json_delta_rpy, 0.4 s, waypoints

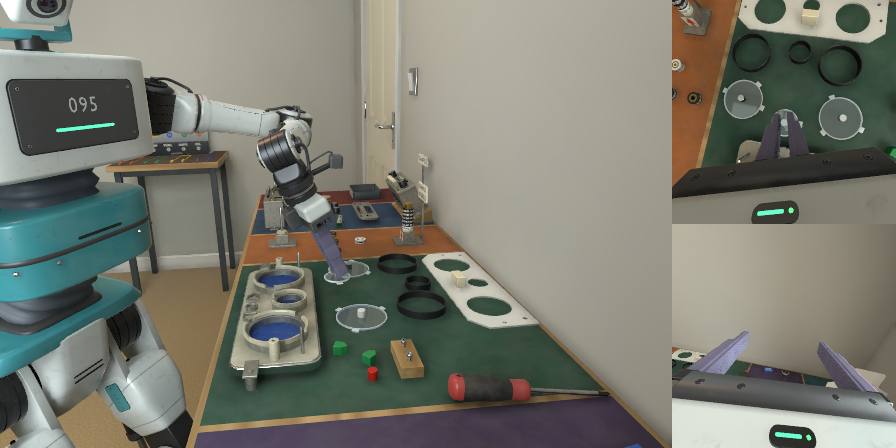R 428 -273 496, 91 41 -7, 42 -90 11, 128. L 430 271 50, 29 29 -91, 71 -71 0, 13. Base. Camera 737 -504 395, -35 89 -29, 93 36 -3

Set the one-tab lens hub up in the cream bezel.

{"right": {"position": {"x": -0.2, "y": 0.2, "z": 0.1}}, "left": {"position": {"x": -11.7, "y": -31.4, "z": 21.8}, "rotation": {"roll": 0.1, "pitch": -0.1, "yaw": -27.8}, "grip": 0.07}, "base": {"forward": -0.1, "left": 0.0, "turn_left": 0.0}}
